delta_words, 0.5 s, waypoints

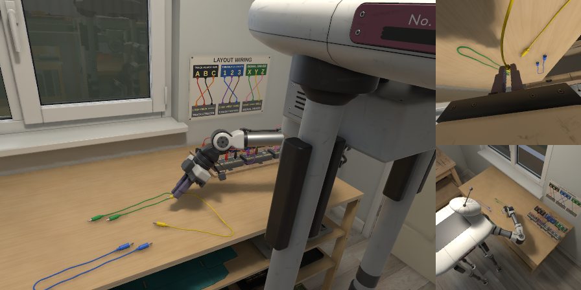R -95 537 791, -59 77 -25, 39 0 -92, 11. Base. Camera 616, 3 41 91, 100 -7 0

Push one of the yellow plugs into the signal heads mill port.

R right 171 up 53 away 109 tipaway 9 ccw 9 tipright 17 close 11 B500500500
